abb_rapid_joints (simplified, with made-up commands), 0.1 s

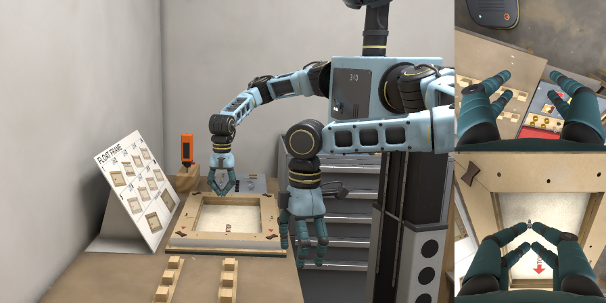R joints 68 66 -91 113 -108 74 67, 406 -269 66, 0 -1 -100, -96 29 0, 6, tips 19 -12 130, 19 10 131, -19 9 130, -19 -7 130. L joints 66 81 -79 119 -99 81 129, 391 336 137, 0 0 -100, 0 100 0, 59, tips 18 38 131, 19 -38 131, -19 -38 131, -19 38 131. Torso joints 804. Base. Camera 715 1031 503, -24 -95 -22, -97 24 1
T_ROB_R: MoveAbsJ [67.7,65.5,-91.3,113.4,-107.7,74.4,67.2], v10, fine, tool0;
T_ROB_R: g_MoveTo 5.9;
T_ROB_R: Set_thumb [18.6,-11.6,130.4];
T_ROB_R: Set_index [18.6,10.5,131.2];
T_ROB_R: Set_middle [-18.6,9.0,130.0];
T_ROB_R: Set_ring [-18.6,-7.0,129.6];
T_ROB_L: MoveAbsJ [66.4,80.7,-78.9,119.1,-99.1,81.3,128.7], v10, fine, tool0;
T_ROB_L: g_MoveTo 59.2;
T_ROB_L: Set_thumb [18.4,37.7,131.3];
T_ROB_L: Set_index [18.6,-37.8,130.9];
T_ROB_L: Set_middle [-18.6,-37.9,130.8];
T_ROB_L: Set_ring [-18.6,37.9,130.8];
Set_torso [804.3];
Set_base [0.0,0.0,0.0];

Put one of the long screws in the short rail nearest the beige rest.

T_ROB_R: MoveAbsJ [67.7,52.5,-90.4,110.2,-109.3,78.1,76.5], v600, fine, tool0;
T_ROB_R: g_MoveTo 0.0;
T_ROB_R: Set_thumb [18.6,-10.2,129.8];
T_ROB_R: Set_index [18.6,7.6,130.3];
T_ROB_R: Set_middle [-18.6,8.7,129.9];
T_ROB_R: Set_ring [-18.6,-6.8,130.3];
T_ROB_L: MoveAbsJ [66.4,80.7,-78.9,119.1,-99.1,81.2,128.6], v10, fine, tool0;
T_ROB_L: g_MoveTo 59.6;
T_ROB_L: Set_index [18.6,-38.4,131.0];
T_ROB_L: Set_middle [-18.6,-38.2,130.8];
T_ROB_L: Set_ring [-18.6,38.2,130.9];
Set_base [-0.1,0.0,0.0];
